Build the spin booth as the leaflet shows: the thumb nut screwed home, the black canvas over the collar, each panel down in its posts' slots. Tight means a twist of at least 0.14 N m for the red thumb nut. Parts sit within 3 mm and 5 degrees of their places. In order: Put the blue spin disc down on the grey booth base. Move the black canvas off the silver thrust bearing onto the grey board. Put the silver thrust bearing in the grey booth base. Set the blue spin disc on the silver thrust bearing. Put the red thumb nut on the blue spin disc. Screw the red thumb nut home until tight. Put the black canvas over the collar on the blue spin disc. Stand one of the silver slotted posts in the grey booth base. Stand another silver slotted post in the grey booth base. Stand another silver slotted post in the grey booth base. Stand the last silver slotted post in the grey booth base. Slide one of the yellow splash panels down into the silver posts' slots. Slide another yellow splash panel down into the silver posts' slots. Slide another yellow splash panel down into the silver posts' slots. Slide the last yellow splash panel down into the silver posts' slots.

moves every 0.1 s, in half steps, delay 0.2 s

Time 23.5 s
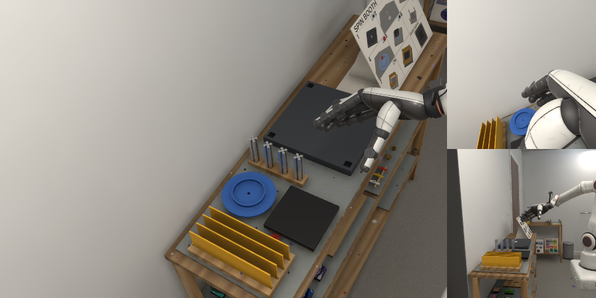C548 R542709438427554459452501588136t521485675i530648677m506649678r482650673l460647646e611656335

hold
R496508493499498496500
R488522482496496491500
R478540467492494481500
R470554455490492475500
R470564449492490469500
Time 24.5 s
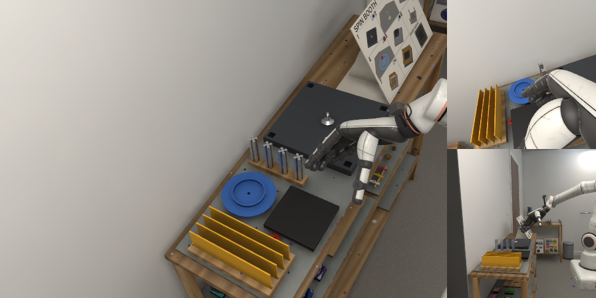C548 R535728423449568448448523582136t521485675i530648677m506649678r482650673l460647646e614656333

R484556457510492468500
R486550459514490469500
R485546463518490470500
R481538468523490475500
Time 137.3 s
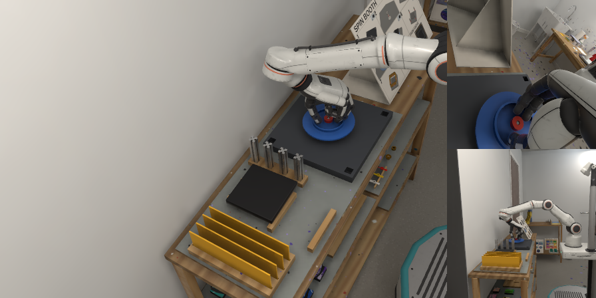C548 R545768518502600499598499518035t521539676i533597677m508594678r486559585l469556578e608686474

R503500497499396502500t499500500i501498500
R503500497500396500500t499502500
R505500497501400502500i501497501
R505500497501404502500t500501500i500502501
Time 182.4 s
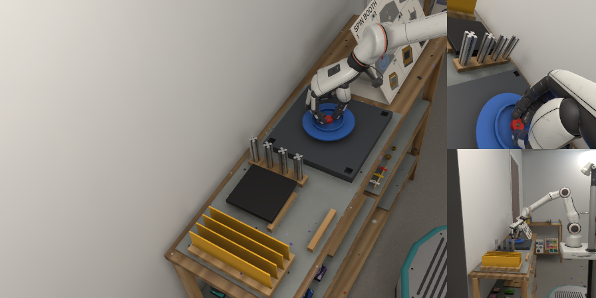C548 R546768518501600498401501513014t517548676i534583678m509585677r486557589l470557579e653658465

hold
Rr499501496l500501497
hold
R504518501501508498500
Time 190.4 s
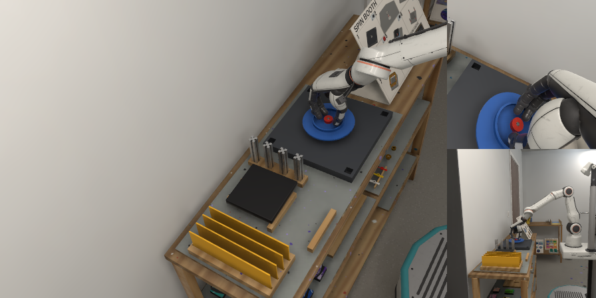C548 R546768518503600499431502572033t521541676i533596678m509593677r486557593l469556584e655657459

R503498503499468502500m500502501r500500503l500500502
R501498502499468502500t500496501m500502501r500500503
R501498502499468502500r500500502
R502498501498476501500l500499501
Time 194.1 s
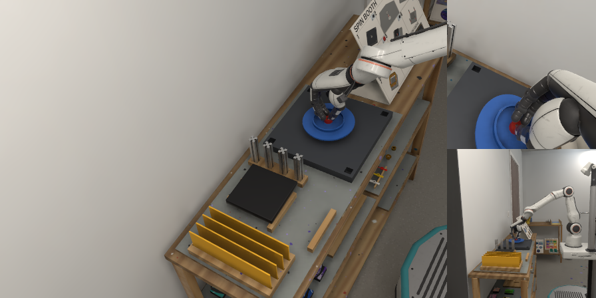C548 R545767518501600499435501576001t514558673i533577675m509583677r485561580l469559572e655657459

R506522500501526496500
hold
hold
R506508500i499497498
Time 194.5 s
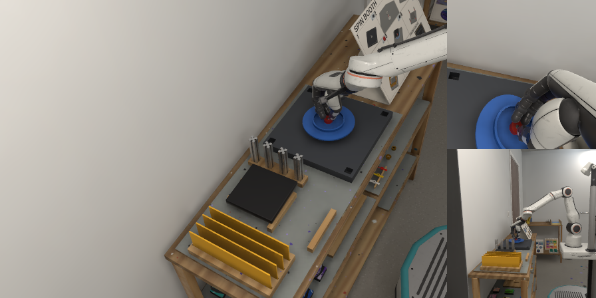C548 R545767518500600500460500592000t510558673i533576675m509583677r485561580l469559572e651658459

R507492498t513513496i499502500m499492497r500500502l501499502
R506470500498494499500t509492501i501514502m500506499r501496505l502496504
R502452499498486499500t506475504i501515502m500514500r500498508l501498507
R501446498499482502500t505470505i501520503m500520502r500499506l500499506
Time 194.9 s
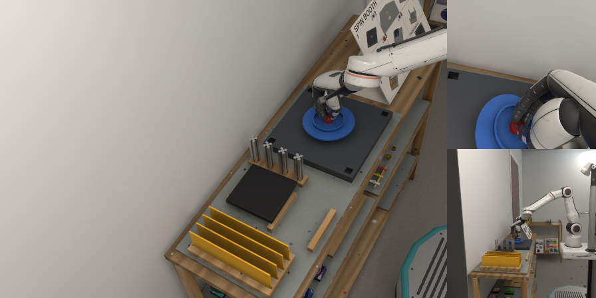C548 R545767518501600500461501592001t511559673i533578675m509584678r485560580l469559573e651658459

R502460499500480500500m500513502r500499504l500499504
R502470501500482500500i500508501r500500503l500500502
R502478501500486500500t501498500r500500503l501500502
Rr500500503l501500503
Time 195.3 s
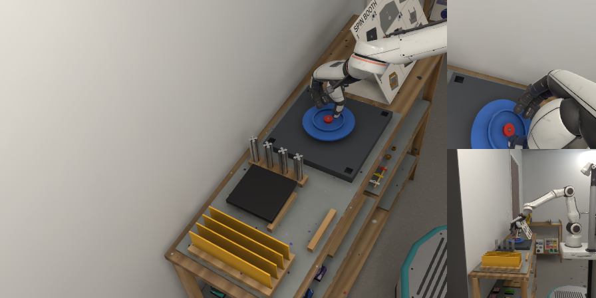C548 R546757518501600500449501586046t521533677i534600678m509601678r486558588l469556580e657656457

R502496501r500500503
Rr500500503l500500502
Rr500500502
Ri500501500
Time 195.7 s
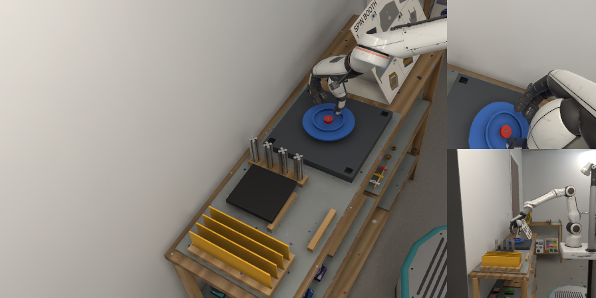C548 R546754518502600500444501583050t521531677i534602679m509602678r486557592l470555583e659656457

Rt500490501i500514499m500506500r500500502
Rt500465500i500541493m500521498r499504521l501499509
Rt500437488i498563481m499553489r495535555l499510542
Rt499435477i496563472m497570475r493591559l492559563
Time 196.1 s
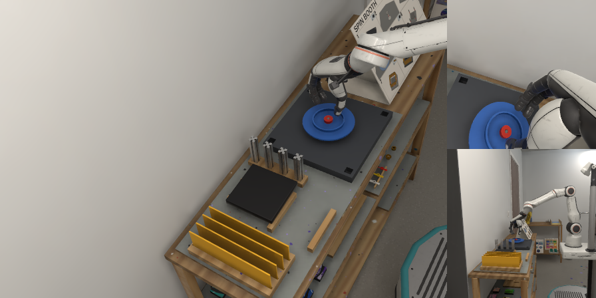C548 R546754518502600500444501583062t521525678i534610678m509605678r486557595l470555585e659656457

Rt499453473m497552477r496613529l483613531
Rt499478483i498519486r500586496l483610487
Rt501493492m499512491r503539486l493563466
Rt501498497r502516490l502519480
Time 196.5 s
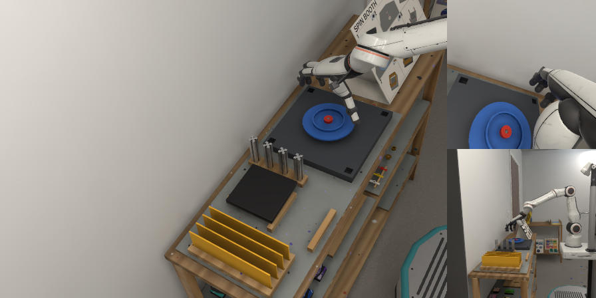C548 R546754518501600500444501583136t520452655i530680651m506677655r480659657l457643646e659656457

R502496499t501501500i500498503m500499503r501502501l506496505
R496484493498498499500t500508505i500492509m500490511r500493509l505490511
R486474482498496501500t500510510i500488512m500488512r500489512l504489512
R463478459499492502500t500512511i500487512m500487511r500488511l502490510
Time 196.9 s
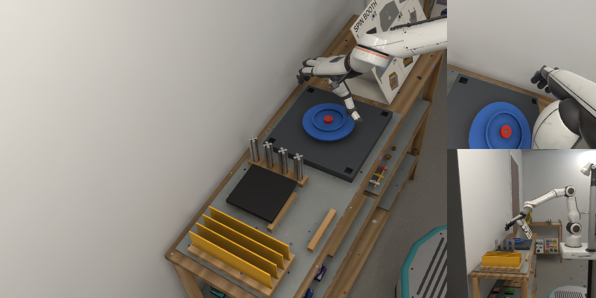C548 R546754518502600500444501583136t521449650i530683649m506682652r482682647l457674622e659656457

R446492438499490504500t500510508i500487511m500488510r500488510l501492508
R434498427499488504500t500511507i500488510m500489509r500489508l500496504
R433498425497486503500i500495504m500495504r500495504l500495504
R431498424497486505500t500506503i500495503m500497502r500497502
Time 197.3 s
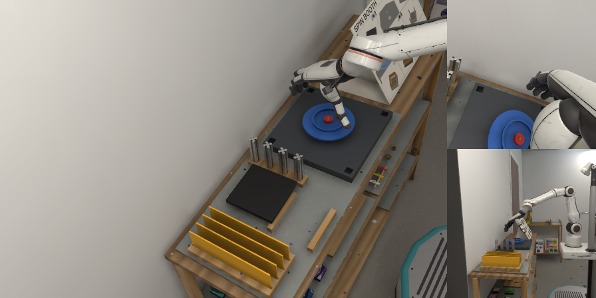C548 R536751508500600499439501579136t521463662i530667665m506666667r482666662l460662635e657656456

R433498425497486505500t500503502
R433498425497486505500t500502501
R433498425497486505500t500499501m500498501
R433498425496486507500t500505500i500494503m500496501
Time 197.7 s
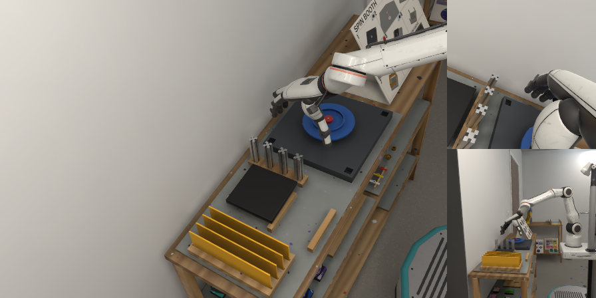C548 R520751491499600498431501572136t521471668i530660669m506661671r482662665l460658638e648658456

R433498425496486507500t500499499i500500501m500500501
R431498424496486507500t500503501i500501500m500501500
R430500426497486505500t500498500
R439518432497488505500
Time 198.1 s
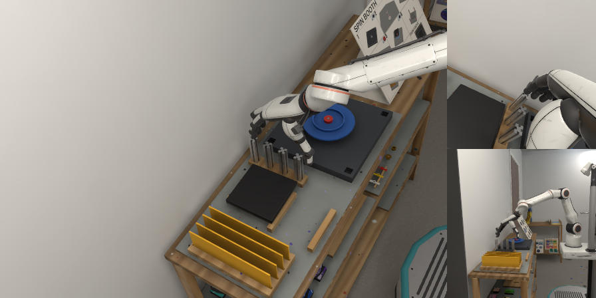C548 R505751474496600496423500564136t521473668i530658671m506660672r482661665l460658638e638661454

R449540441497488505500
R470566465
R488580489
R502574501499500504500
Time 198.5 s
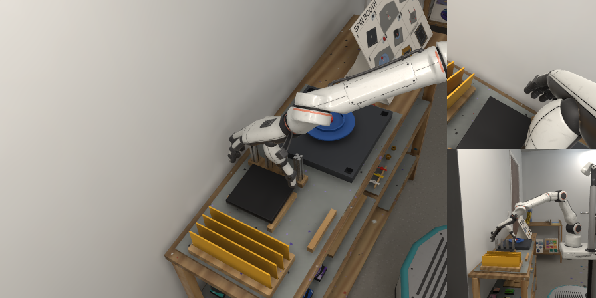C548 R491757460495600494418499557136t521473668i530660670m506660671r482661665l460658638e627667451

R503552503
R503524503
R504506501
hold
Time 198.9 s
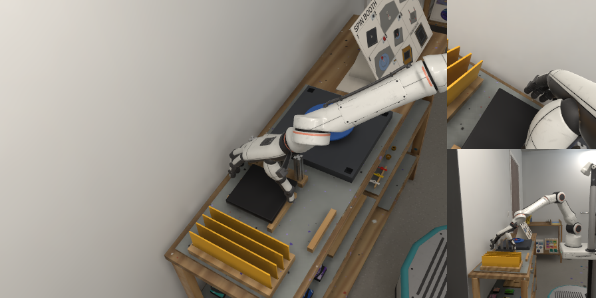C548 R491771459494600494418498557136t521473668i530660670m506660671r482661665l460658638e622670450

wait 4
R503496503
hold
hold
R502498501
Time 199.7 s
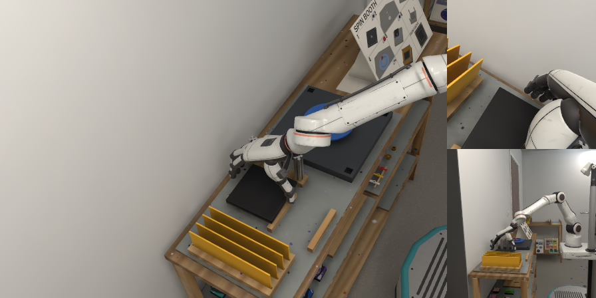C548 R491772460493600494418498557136t521473668i530660670m506660671r482661665l460658638e622670451

hold
R499508502500498500500
R495524505499496502500
R495536505499496502500
R499538502
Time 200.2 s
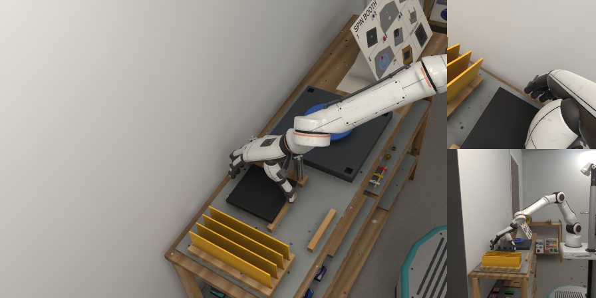C548 R490773460493600494417498556136t521473668i530660670m506660671r482661665l460658638e622670451

R502530501
hold
hold
Rt500502501
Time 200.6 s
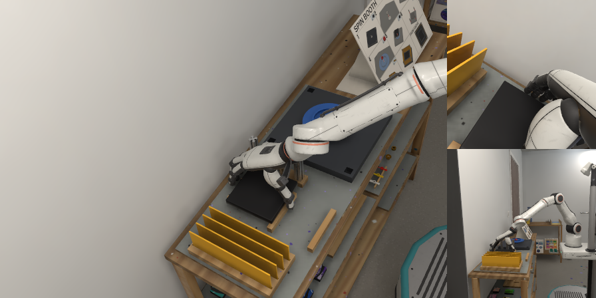C548 R489780460493600493416498555136t521471668i530660670m506660671r482661665l460658638e618672451

hold
hold
R501498502
Rt500502501
Rt500503501
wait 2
Rt500502501i500495504m500494504r500495504l500495504
Ri500489507m500489507r500489507l500490507
Rt500504502i500499500m500500499r500495503l500495503
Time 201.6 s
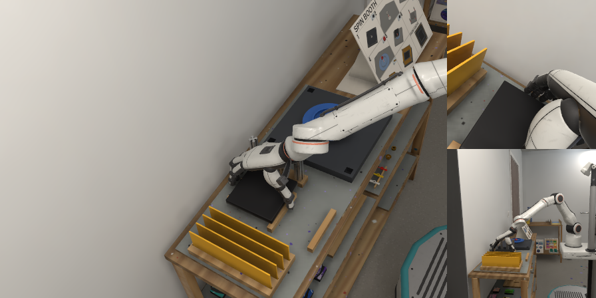C548 R489780460493600493416498555136t522472668i530660670m506660671r482661665l460658638e618673451

Rt500508503i500501498
Rt500509503i500504496
Rm500500499
hold
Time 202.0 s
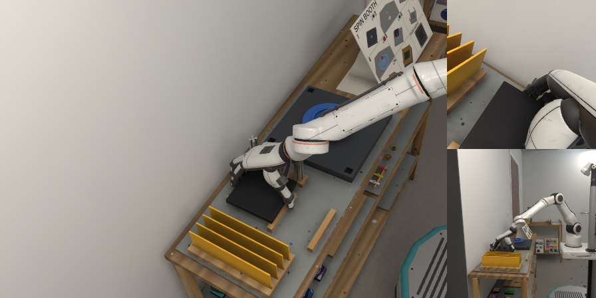C548 R489780460493600493416498555136t521472668i530655673m506658672r482655670l460651643e618673451

hold
Rt500505501
hold
hold
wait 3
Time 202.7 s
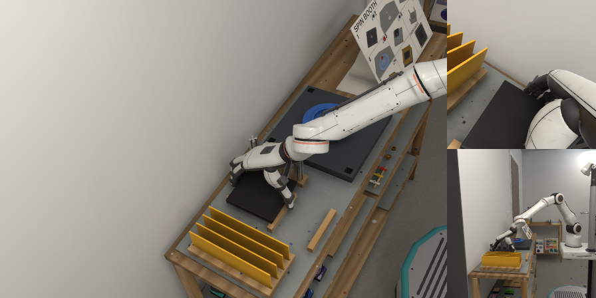C548 R490780460494600493416499555136t522474669i530657671m506659671r482655669l460652642e618673451

hold
Ri501498502m500498502r500495502
hold
Rr500495502
Ri500496502r500495501
Ri500495501r500495501
Ri500495501r500495501
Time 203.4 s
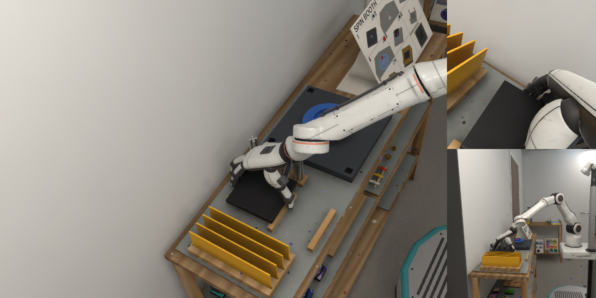C548 R490780460493600493416498555136t522474669i531655673m506659672r482651671l460652642e618672451

hold
hold
hold
R499498504
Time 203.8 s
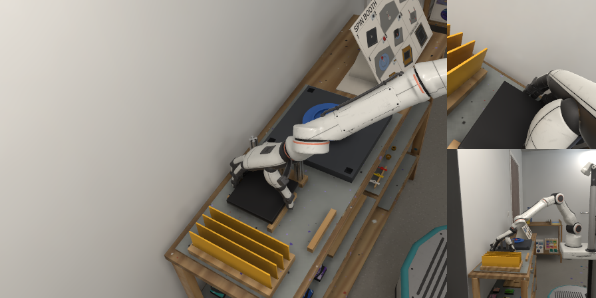C548 R490780460493600493416498555136t522474669i531649674m506659673r482646672l460652642e618672451

R499494504
R499490504
R499488502
R499484502i500498501r500495501
R501484502
R501488502
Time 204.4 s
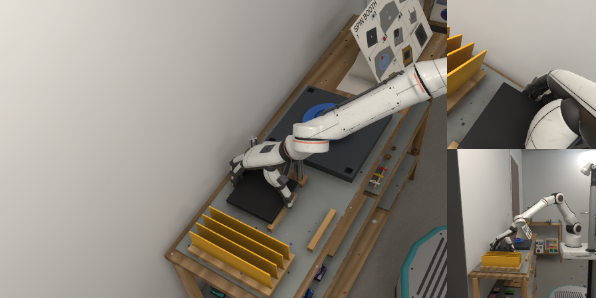C548 R489779460493600493416498555136t522477670i531649674m506658673r482646672l460652642e619672451

Ri499498501r501495501
Ri499498501r501495501
hold
R504496499t499508503i500495501m500497501r501495501
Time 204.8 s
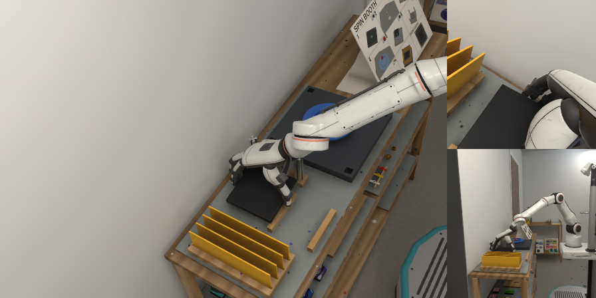C548 R489777460493600493416498555136t522477670i530647676m506658673r482644673l460652642e619672451

Rt499509503i501495501m500495501r501495501
Ri501494501m500495501
Rt498505501m500495501r500493501
Ri501495501m500495501
Rm500495501
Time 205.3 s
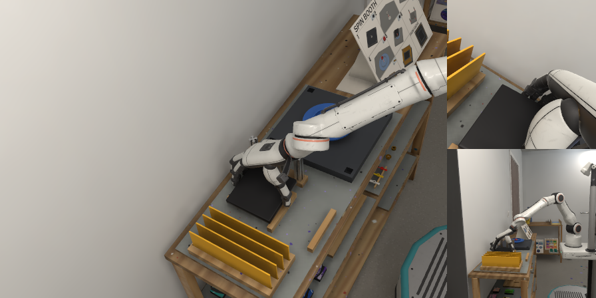C548 R489777460493600493416498555136t523481672i531646676m506653674r482644673l460652642e620672451

Rt499504501m500495501
hold
hold
hold
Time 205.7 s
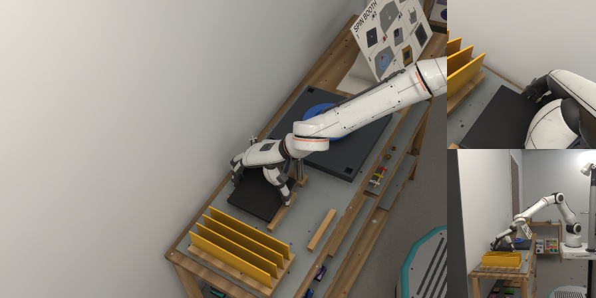C548 R489777460493600493416498555136t522482672i531644676m506647675r482641673l460652642e620672451

R502478501
R502456501
R502426501
R503410503
